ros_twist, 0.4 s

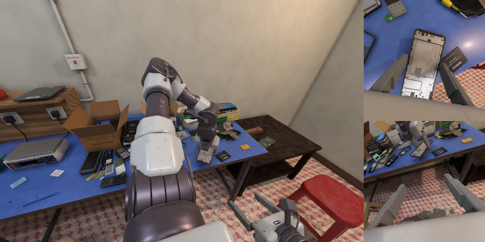R 343 238 110, -1 88 -47, 100 0 -1, 92. L 351 549 49, 26 34 -90, 80 -60 0, 75. Camera 78 89 580, 22 80 -55, 96 -27 0

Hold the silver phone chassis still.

right_twist: {linear: {x: -0.014, y: 0.127, z: -0.085}, angular: {x: 0.11, y: 0.00, z: -0.01}}
right_gripper: {position: 0.092}
left_twist: {linear: {x: -0.014, y: -0.037, z: -0.008}, angular: {x: -0.02, y: 0.01, z: 0.67}}
left_gripper: {position: 0.070}
